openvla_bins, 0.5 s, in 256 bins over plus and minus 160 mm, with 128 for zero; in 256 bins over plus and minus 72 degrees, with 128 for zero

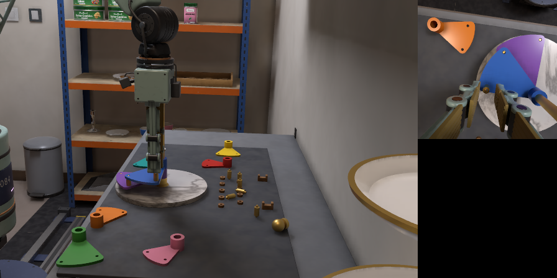R -136 57 1177, -3 96 28, 4 -28 96, 29. Base. Camera 1293, 3 -96 -28

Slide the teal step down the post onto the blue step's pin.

97 59 148 128 107 131 48 128 128 128
